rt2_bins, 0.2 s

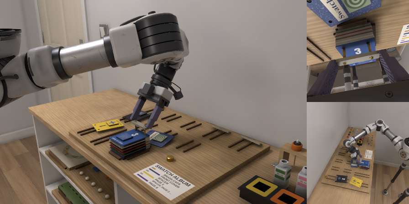R 623 -6 106, -59 1 -81, -1 -100 0, 74. Base. Camera 127 -674 448, 60 73 -32, 77 -64 -2

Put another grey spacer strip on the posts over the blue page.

0 128 128 126 128 128 128 107 128 128 128
